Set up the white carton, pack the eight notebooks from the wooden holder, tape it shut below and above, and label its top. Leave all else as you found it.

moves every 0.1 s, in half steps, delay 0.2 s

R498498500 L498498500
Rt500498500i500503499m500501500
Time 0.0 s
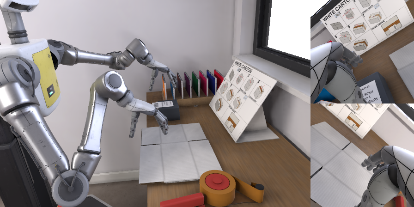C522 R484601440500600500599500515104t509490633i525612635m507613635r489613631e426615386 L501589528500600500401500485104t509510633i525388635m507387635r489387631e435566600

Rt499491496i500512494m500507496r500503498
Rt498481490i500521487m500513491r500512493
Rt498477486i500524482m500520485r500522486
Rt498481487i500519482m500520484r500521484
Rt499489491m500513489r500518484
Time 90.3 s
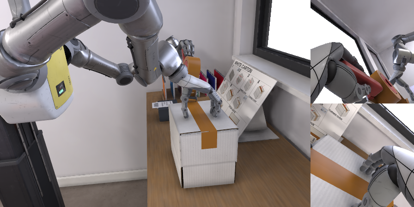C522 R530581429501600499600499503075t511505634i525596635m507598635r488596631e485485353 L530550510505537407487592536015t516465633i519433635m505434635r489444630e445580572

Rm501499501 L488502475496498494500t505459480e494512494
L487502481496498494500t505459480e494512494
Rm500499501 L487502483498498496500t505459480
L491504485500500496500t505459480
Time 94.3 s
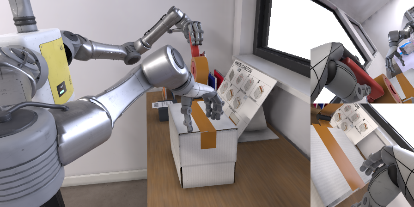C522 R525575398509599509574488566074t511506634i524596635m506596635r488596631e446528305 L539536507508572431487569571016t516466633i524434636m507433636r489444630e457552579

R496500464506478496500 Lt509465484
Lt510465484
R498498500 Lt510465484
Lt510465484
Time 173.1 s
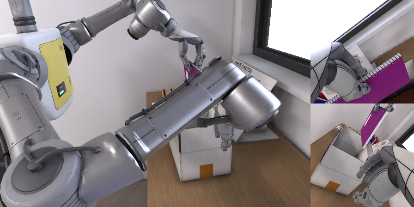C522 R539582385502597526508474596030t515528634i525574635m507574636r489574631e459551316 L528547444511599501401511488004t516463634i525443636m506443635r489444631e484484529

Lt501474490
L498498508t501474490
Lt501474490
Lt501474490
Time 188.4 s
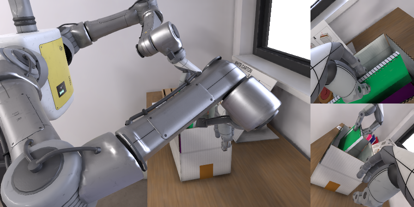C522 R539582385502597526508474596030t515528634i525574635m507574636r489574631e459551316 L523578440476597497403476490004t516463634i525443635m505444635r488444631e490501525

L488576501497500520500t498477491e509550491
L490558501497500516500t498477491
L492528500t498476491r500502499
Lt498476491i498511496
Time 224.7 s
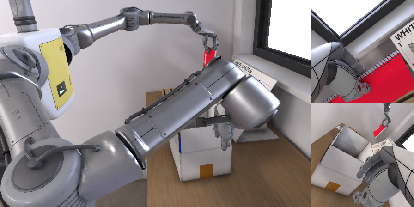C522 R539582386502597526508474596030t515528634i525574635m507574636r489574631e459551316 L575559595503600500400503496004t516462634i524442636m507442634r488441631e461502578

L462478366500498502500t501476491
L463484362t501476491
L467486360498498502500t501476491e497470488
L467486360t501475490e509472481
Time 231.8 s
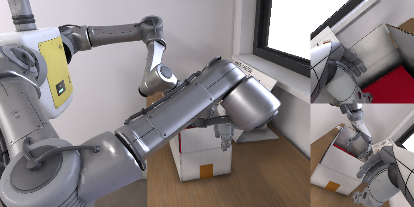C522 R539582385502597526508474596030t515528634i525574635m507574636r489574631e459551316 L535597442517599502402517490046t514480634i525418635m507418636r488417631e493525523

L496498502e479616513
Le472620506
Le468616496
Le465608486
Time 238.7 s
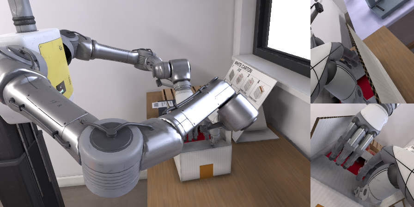C522 R539604420498597526489474596012t517538633i525567635m507566635r489567631e476552333 L517604441500600501490499599104t509508634i525388635m507387635r488387632e480557545

R498412498t499496500
R500408502t501503499e512454497 Lt500497500
R513422509t501505499
R527440518 L498504502t500498500m500499500
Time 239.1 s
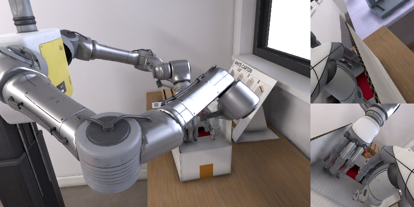C522 R539588420498597526489474596020t515531635i525567635m507566635r489567631e477545330 L517604441500600500489500599102t509507634i525388635m506388635r488387632e480557545

R548464533 Lt500499501m500498500
R561482540
R542494531 Lt500499500
R515498513 Lt500499500
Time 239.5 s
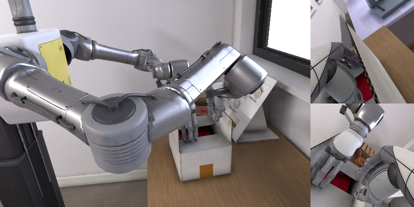C522 R546580425497597526489474596016t516534635i525567635m507566635r489567631e484541339 L517604441500600500489500599103t509508634i525388635m506389635r488387632e480557545

R498498500 Lt500501500m500498501
Lm500498501
R498498500500500500500 Lt500501499
R515498511 Lt500501499
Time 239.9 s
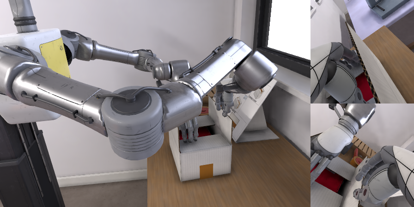C522 R550579427497597526489474596016t516534635i525567635m507566635r489567631e486541341 L517604441500600500489500599104t509508634i525388635m506388636r488387632e480557545

R544494531 Lt500502499
R556502539e541494576 Lm500497499
R544520533 Lt500501500
R517534519 Lt500499500
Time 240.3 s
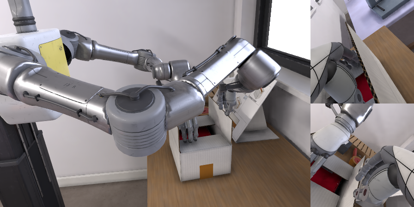C522 R556579431497596526489473596016t516534635i525567635m507566635r489567631e491541350 L517604441500600500489500599104t509509633i525388635m507388636r488387632e480557545

R488544507
R464542496
R443532491 Lt500498500m500499500
R437526492i499499500e471516454 Lt500497500
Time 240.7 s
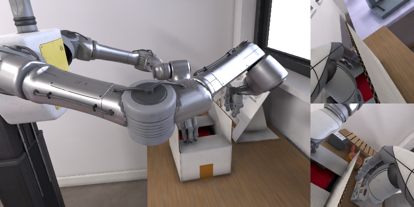C522 R559587434497597526489474596016t516534635i525567635m507566635r489567631e491545352 L518605441500600500489500599104t509509633i525388635m507386635r488387632e480557545

R437536494
R448554495 L498482502t500498501m499500500
R460568496i501500500 L498446502t500498501
R474558498 L498418502t500501500m500501500
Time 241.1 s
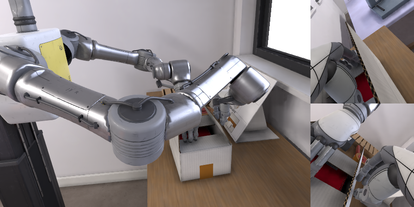C522 R547593433498597526489474596015t516535635i524566635m507566635r489567631e484549342 L517604441500600500489500599104t509507632i525388635m506386635r488387632e480557546

R484536501 L498408502t500503500
L492410504t499504500e514442505
Rt499496501 L482420505m500501500
L463442512
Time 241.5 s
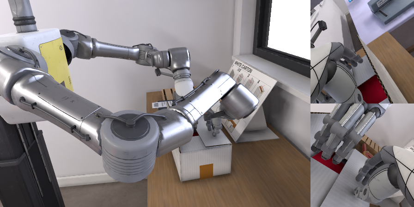C522 R543601432498597526489474596012t516538634i525566635m507566635r489567631e482552341 L517588441500600500489500599104t509509633i525388635m506386635r488387632e483546547

Rt499495501 L435468516
Rt499494501 L417488521
L413498523
R496506502t499494501 L427512521
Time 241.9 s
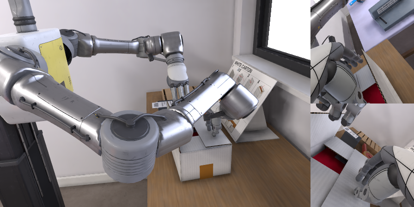C522 R543601432498597526489474596012t516538634i525566635m507566635r489567631e482553341 L508578443501600500489500599104t509510633i525388635m506387635r488387632e481542552

Rt499494501 L453532513
Rt499494501 L484546507500500502500
Rt499494502 L512550505
Rt499493502 L536544506
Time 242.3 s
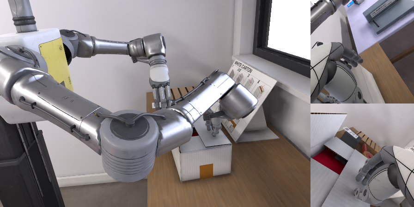C522 R543601432498597526489474596014t516536634i525566635m507566635r489567631e482553341 L495582447500600500489501599104t509510633i525388635m506387635r488387632e477547557

L553532507
L559530508
Rt499492502 L557540509
L549556507
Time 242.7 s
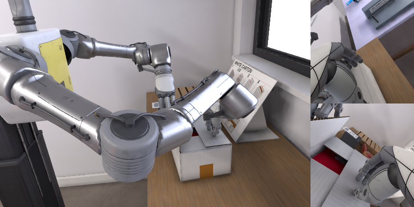C522 R543601432498597526489474596014t516536634i525566635m507566635r489567631e483553341 L505591448500600499490501599104t509510633i525388635m506387635r492386631e477550556

L534570506
L518560503r496503501
L506534502r497504501
Rt499492501 Lm500500501r500501500
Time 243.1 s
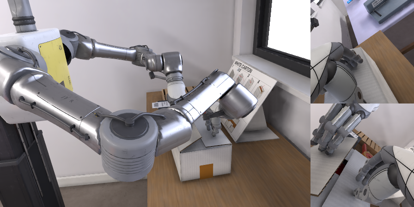C522 R543601432498597526489474596014t516536634i525566635m507566635r489567631e483553341 L512601449500600498490502599104t509510633i525388635m506387634r489385631e476556555

hold
Rt498491501 Lr501499500
R500504500t498490501i500502500m500502500r500502500 L496502500t501496501i500504501m499504501r500501500
R510478501t497485501i500505500m500505500r500505500 L478480497t501493501i500508501m499507501r500505500
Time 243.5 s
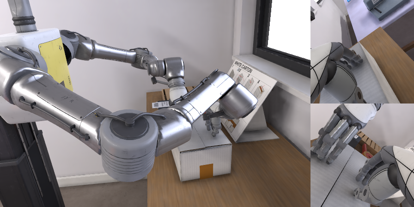C522 R543601432498597526489474596014t516536634i525566635m507566635r489567631e483553341 L513603449500600498489502599104t509510633i525388635m507387635r488388631e476556554

R522444503t497481501i500509500m500508500r500508500 L456454497t502490501i500510501m500510501r500509500
R524422505t497479500i500510500m500510500r500510500e523458517 L444442501t502490500i500510500m501513501r500510500
R519422509500502500500t497484499i500511500m500511500r500511500e521456515 L445442511t502490500i500510500m500511500r500511500
R503436514498514500500t499495499i500511500m500511500r500511500 L458456537502492502500t502490500i500510500m500511500r500511500
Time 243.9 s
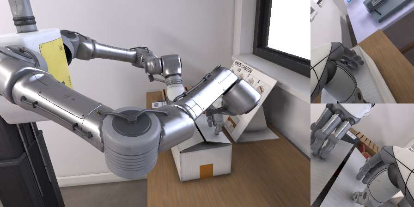C522 R546594433497597526489474596036t514521635i525573635m507573635r489573631e485548343 L507597448500600499489501599089t510501634i525398636m506395635r488394631e476553557

R487458517494530502500i500511500m500511500r500511500 L474474562502482502500t502490500i500510500m500511500r500511500
R473476520492544504500t500499500i500511500m500510500r500511500 L485488583500478502500t500495500i500501500m500501500r500506500
R461488524492552506500t499494500i500510500m500510500r500511500 L492496595500478502500t501477497i499511499m500506499r500506500
R454494527492556506500i500507500m500508500 L496500598502476502500t500501500i500502500m500503500r500502500
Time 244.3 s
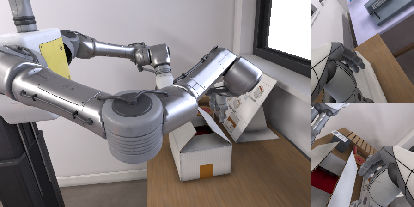C522 R546583435499597523504477597059t512512634i525587635m507587635r489588631e484540338 L500589457500600500481500598063t512489634i525410636m507409636r488408631e469550568

R452496529492556504500 L500500596502476502500t500502500i500502500m500505500r500503500
R454498531492556504500 L506504594502476502500
R458500533492556504500 L512508589502476502500m500501500
R462500536492556506500 L519510587502468502500
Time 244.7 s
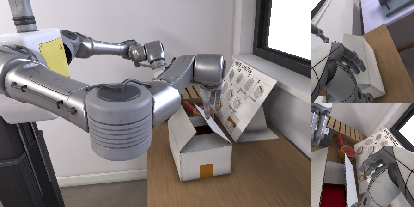C522 R538582440503599516543484589074t511506634i525596635m507596635r489596631e481537334 L500589478499600500464500593055t513485634i525414636m506413635r489412631e455546583

R466502540492556506500 L528512588502456502500
R471504548490556505500 L536516588502448502500
R475504554490556505500 L543520583502446502500
R482506557490556505500 L547522579502444504500
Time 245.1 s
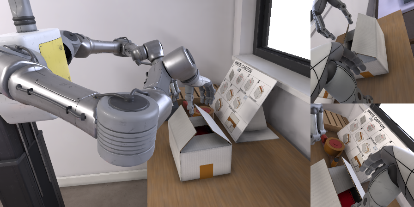C522 R530582448503600509576491565074t511506634i525596635m507597635r489597631e486545343 L505592497497600500440498580056t513485634i525414636m506413635r489413631e442544592

R487510555490554507500 L551522577502444502500
R491518545490544505500 L553522577504446502500
R492526531492530502500e518514569 L553524577504446502500
R493538514496516502500e506516536 L553522575504448502500e502514496
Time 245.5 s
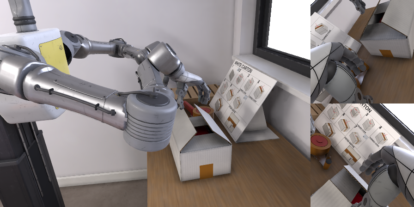C522 R527584459501600503595498531074t511506634i525596635m507597635r489597631e494549364 L516597514494600499414496550056t513485634i525414636m506413635r489413631e437547594

R496548502 L551522573504450502500
R498550498 L550520571504450500500
R498552498 L548522569504450500500
R498554498 L544522563504450502500
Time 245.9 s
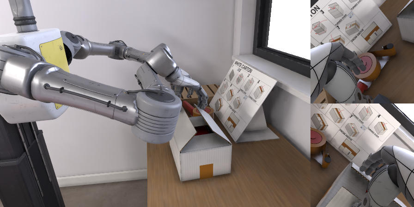C522 R527594463500600501598500521075t511505634i525596635m507597635r489597631e494554368 L528602533492600498401492510056t513485634i525414636m506413635r489413631e437550593

R498556498m500499500 L537524554502452502500
R498540496 L531540542502462500500
R498524496 L524556533504474500500
L515544517504486500500
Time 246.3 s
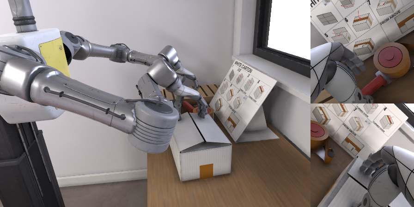C522 R527602463500600500598499521073t511506634i525596635m507594635r489597631e492559368 L536607544491600496402491480056t513485634i525414636m506413635r489413631e440555590

Rt500499501m499503501 L506518504
hold
Rm499504501
hold
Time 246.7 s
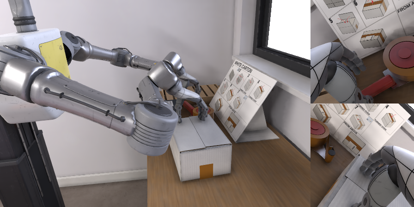C522 R527602463500600500598500521072t511507634i525596635m507594635r489597631e492559368 L538614548491600497405491471056t513485634i525414636m506413635r489413631e441559588

Rt500498500m500504501
Rm500505501 L500498496
L500498492
Rt500497499
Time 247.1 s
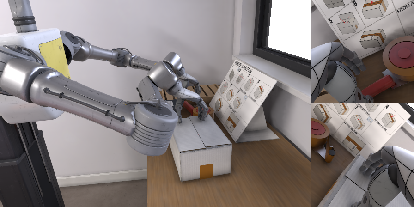C522 R527602463500600500598500521072t511507634i525596635m506594635r489597631e492559368 L538614548492600497405491471056t513485634i525414636m506413635r489413631e441559588

Rm500506501
hold
Rm499507502
Rt499497500 L500500498t500498500i500502500m500502500r500502500
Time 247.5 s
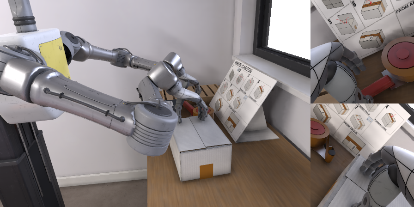C522 R527602463500600500598499521072t511507634i525596635m507594635r489597631e492559368 L538614547492600497405491472056t513485634i525414636m506413635r489413631e441559588

L494516500500498500500t501495500i500505500m500505500r500505500
Rt499496500m500507501 L490536501i500505500m500505500r500505500e496514496
Rm500507501 L492544500t501496500i500506500m500505500r500505500
L496542498t501496500i500506500m500505500r500505500
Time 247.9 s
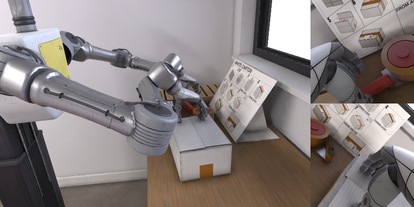C522 R527602463501600500598499521073t511507634i525596635m506595636r489597631e492559368 L537618547492600497405491471048t513481634i525418636m506418635r489417631e440560587

Rm500507501 L498536498i500506500m500505500r500505500
L500528496t501497500i500506500m500505500r500505500
Rm500508501 L500520498t501497500i500506500m500505500r500505500
Rt499496500 L498514498t501496500i500506500m500505500r500505500
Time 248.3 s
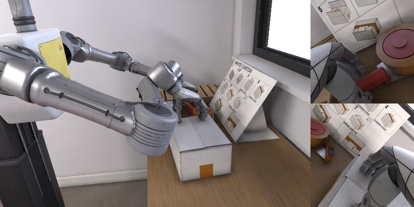C522 R527602463501600500598499521073t511506634i525596635m506596636r489597631e492559368 L537626547492600497405491471037t514478634i525425636m506424635r489423631e440564586

L498508498i500506500m500505500r500505500
L500506498t501496501i500506500m500505500r500505500
Lt501496500i500501499m500505500r500505500
Rm501507500 L498502498t501495500m500505500r500505500
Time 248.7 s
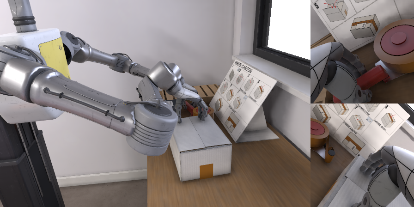C522 R527602463501600500598499521074t511506634i525596635m506596636r489597631e492559368 L537629547492600497405491471026t515473634i525432636m506430635r489430631e440566585

L498502498t501495500m500505500r500505500
Lt501496500m500501500r500505500
L500502498i500501500m500501499r500501500
Rm500504500 Lt501489497i499505499m500503498r500502499
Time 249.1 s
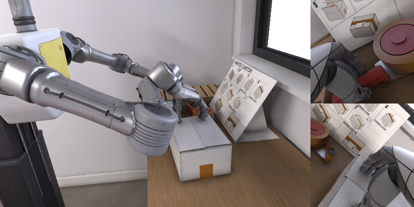C522 R527602463501600500598499521075t511506634i525596635m507599635r489597631e492559368 L537629547492600497405491471021t515470635i525431635m506434636r489435632e439566585

Rm500503501 L498502498t502481494i499509497m500506497r500503499
Rm500502501 L498504498t502480493i499509497m500506498
Lt502480494m500507498r500503499
Rm500501501 Lt502480494
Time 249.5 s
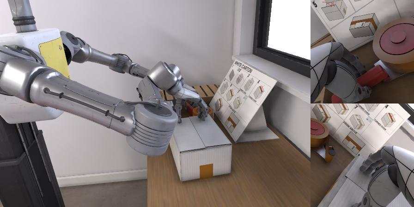C522 R527602463501600500598499521076t511506634i525596635m507599635r489597631e492559368 L537630547492600497405491471017t516468634i524435634m507435635r489435631e439566585

Lt501480494
Rm500500501 Lt501480494
Lt501480494
Rm500500501 L500500498498498500500t501480494
Rm500499501 L500480496492498498500t501480494
L500458496488500497500t501480494
L502442502484500495500t501480494
Rt500498500m500499500 L502438508482500493500t501481494
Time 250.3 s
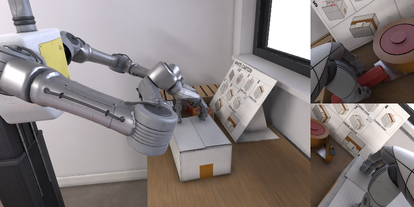C522 R527602463501600501598499521076t511505634i525596635m506598635r489597631e492559368 L537627547492600494405491471017t516468634i525434634m507435635r489435631e438565587

L502438508482500493500t501481494i499509497e487468521
Rt500499500m500498500 L504438506484500493500t501482494i499511497e491466519
L506440502484500493500t501482494
L506444500482500493500t501482494
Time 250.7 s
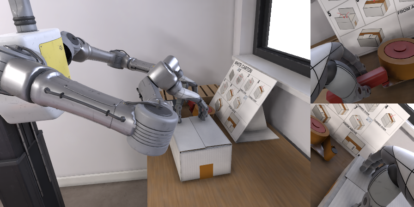C522 R527602463501600500598499521076t511505634i525596635m506598635r489597631e492559368 L538616548496598481404491472017t516467634i525432635m507434636r489435631e435558591

Rm500497501 L504448498482500495500t501483495
L506448496482500495500t501483494i498513495
Rm500496501 L507450492484500493500t501482494
Rt500500501 L507452490484500493500t501482494
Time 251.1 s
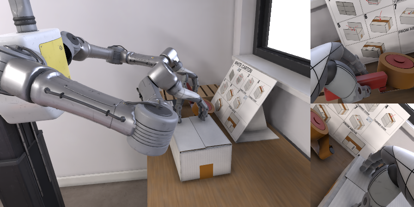C522 R527602463501600501598499521076t511505634i525596635m506598635r489597631e492559368 L540605547500595469404491473017t516467634i525432636m507434636r489436631e433554594

L507456488482500493500t501482495
L509458485482500493500t501482495
Rt500503500i500498500m500498500 L511460479482500493500t501482495
Rt500513499i500493500m500496499 L512462473484500495500t501481494
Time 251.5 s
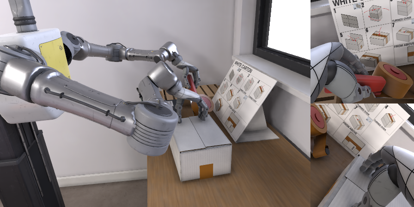C522 R527602463501600501598499521076t511505635i525596635m506598635r489597631e492559368 L542595545504590458404492474017t516467634i524432635m507435635r489437631e432552595

Rt501524498i499487500m500493499 L512466465484500495500t501482494i499512496r500501500
Rt501527498i499487500m500491500 L512470461484500495500t500482494
Rt501518498i499494500m500495500 L506480472488500495500t500482494r500501500
Rt499503499i500501500m500500501 Lt500482494
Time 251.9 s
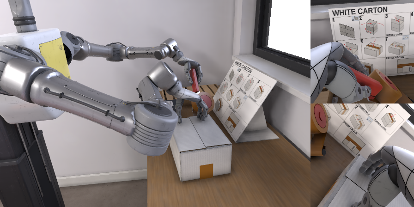C522 R526602463500600501598500521061t513514634i524589635m506593635r489597631e492559368 L544588539507585447404492475017t516467634i524432635m507435635r489438631e434553594

Rt497492500i500504500m500503500 Lt500482494m499506498r500501500
Rt497489501i501506500m500504500 Lt500482494
Rt497488501i501507500 Lt500482494r500501500
Rt497488501i501508500m500503500 Lt500482494
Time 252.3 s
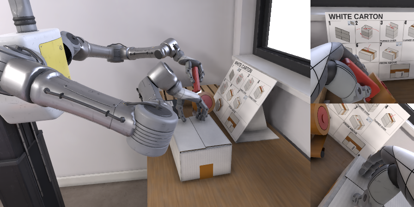C522 R527603463501600501598499521048t514524633i524585635m506591635r489597631e492560368 L545587536508582444404493475017t516467634i524432635m506435635r489439631e434553593

Rt497487501 Lt500482494r500501500
R496510496m500503501 L498498498t500482494
Rt498489501i500503501 Lt500482494r500501500
Lt500482494
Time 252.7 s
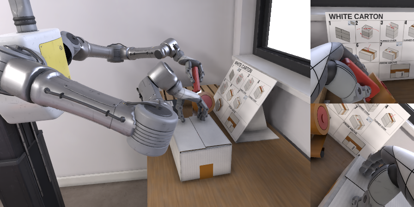C522 R527602463500600501598499521058t513519633i525592635m506593634r489597631e492559368 L545587536508582444404493475017t516467634i524432635m506435635r489439631e434553593

Rt498490500i500502500 L498496498t500482495r500502499
Lt500482495
L500494496502500500500t501471489i498518493m500509496r500503499
L501492490504500500500t503460481i497525489m500513494r500503499
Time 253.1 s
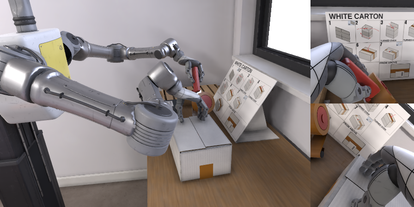C522 R527602463500600501598499521064t513514634i525595635m506594635r489597631e492559368 L545587536508583444404493475017t516467634i524432635m506435635r489440630e434553593

L503486480508500502500t503460480r500503499
L506482470514500503500t503459480i498527488m499515494
L511478457520500507500t503460480i500528488
L515476445525502508500t503460481
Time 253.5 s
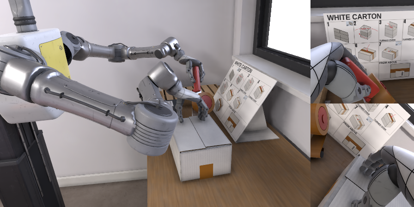C522 R527602463500600500598499521065t512513634i525595635m506594635r489597631e492559368 L546585533507586449404493474016t516465633i524432635m506435635r488443630e438552592

L518474437529502508500t503462481i495524489r500502500
L520474431533500508500t502463483m500514494e587472449
L520472429533500510500t502465484i497524490e592470438
L522470429533500510500t502466485i495522491r500498501e592472428
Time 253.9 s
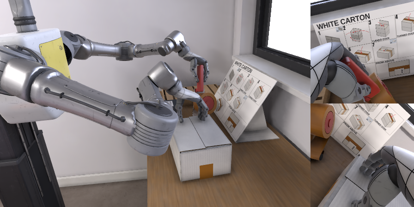C522 R527602463500600500598499521065t512513634i525595635m506594635r489597631e492559368 L550582522501595468404492473016t516466634i527433635m506434636r488445629e453549583

L520466433531500510500t501467486i495521491m499513494r500497501e584468427
L516456441529500508500t501469487
L505452456518514501500t501469487
L492456472505536492500t501469487r500501500
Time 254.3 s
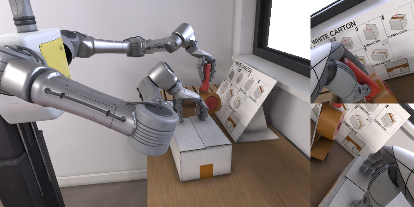C522 R527602463500600501598500521065t512513634i525595635m506593635r489597631e492559368 L554575509494599490405491471016t516466634i524433635m506434636r488443630e470542569

L483460487499552484500t501469487
L479460491495558482500t501469487
L479460489495558482500t501468487r500499500
L479460489495558482500t501468486
